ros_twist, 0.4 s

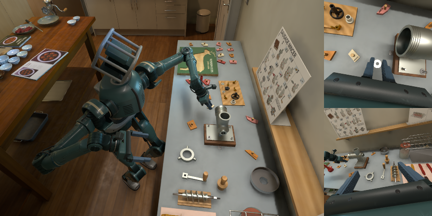R 432 -239 371, 66 64 -40, 70 -72 0, 110. L 445 361 116, 45 24 -86, 46 -89 -1, 21. Base. Camera 806 -557 1118, -45 52 -73, 79 61 -5

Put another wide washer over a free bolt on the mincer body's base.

right_twist: {linear: {x: 0.000, y: 0.000, z: 0.000}, angular: {x: 0.00, y: 0.00, z: 0.00}}
right_gripper: {position: 0.110}
left_twist: {linear: {x: 0.071, y: -0.210, z: -0.017}, angular: {x: 0.07, y: -0.13, z: 0.12}}
left_gripper: {position: 0.018}
cmd_vel: {linear: {x: 0.000, y: 0.000}, angular: {z: 0.000}}
